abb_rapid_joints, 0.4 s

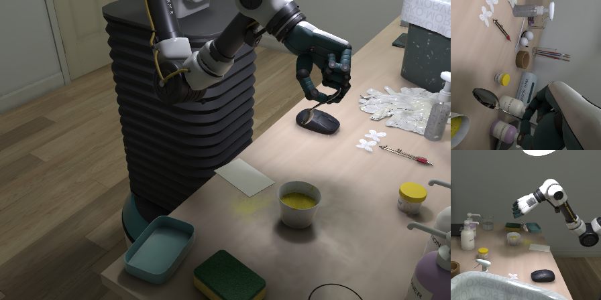R joints 32 18 119 16 -90 -61, 575 -334 199, 52 -56 -65, 64 75 -14, 0, tips 17 37 106, 19 50 107, 6 45 63, -10 42 56, -22 42 51. Torso joints 249. Camera 795 -957 546, -47 68 -57, 82 57 0
MoveAbsJ [32.3,17.7,118.7,16.0,-89.7,-61.5], vmax, fine, tool0;
g_MoveTo 0.0;
Set_thumb [17.5,37.5,106.0];
Set_index [19.4,49.5,107.3];
Set_middle [6.3,45.4,62.5];
Set_ring [-10.0,42.1,56.0];
Set_little [-22.0,42.1,50.8];
Set_torso [248.8];

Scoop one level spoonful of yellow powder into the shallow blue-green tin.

MoveAbsJ [26.4,28.1,116.7,29.2,-72.3,-81.3], vmax, fine, tool0;
g_MoveTo 0.3;
Set_thumb [19.5,48.4,99.7];
Set_index [21.9,40.6,101.8];
Set_middle [6.2,44.5,63.0];
Set_ring [-10.5,41.5,56.7];
Set_little [-21.6,42.1,50.7];
